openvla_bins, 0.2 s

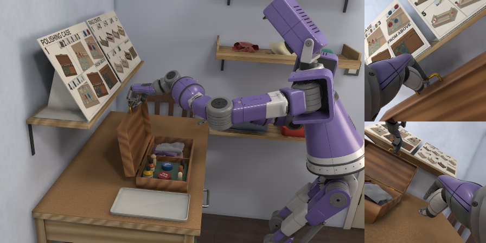R 78 -12 1842, -76 63 17, -65 -72 -23, 15, tips 15 26 124, 15 68 125, 6 44 75, -10 40 66. L -217 -71 1522, -50 78 39, 86 50 11, 0, tips 16 -41 123, 17 -52 124, 6 -44 66, -10 -41 58. Base. Camera 826, 5 -92 -39

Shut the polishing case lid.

128 128 128 128 128 128 41 128 128 128 128 128 128 128 128 128 128 128 128 128 128 128 128 128 128 0 128 128 128 128 128 128 128 128 127 128 127 127 128 128 128
